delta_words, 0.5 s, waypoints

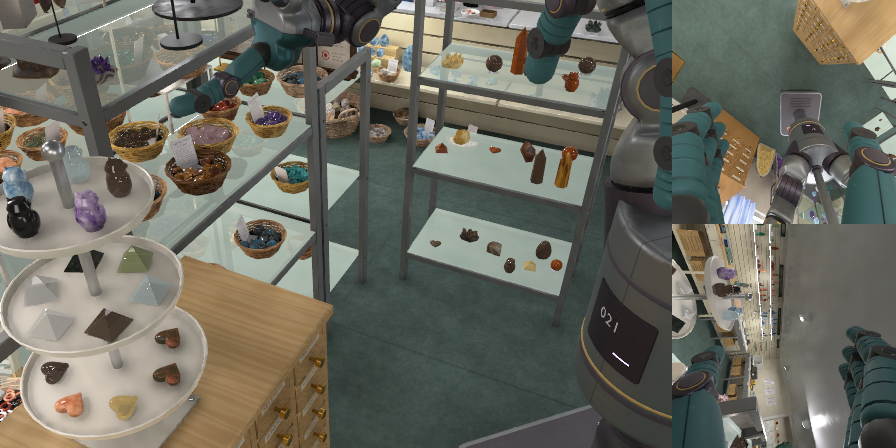R -220 314 932, -72 -20 -67, 15 -98 13, 202, tips 0 -120 232, 37 117 235, 0 117 235, -37 117 235. L 249 257 535, 0 100 0, -31 0 95, 202, tips 0 120 232, 37 -117 234, 0 -117 234, -37 -117 234. Camera 889, -1 58 81, 100 1 0

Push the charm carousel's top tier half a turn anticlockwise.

done
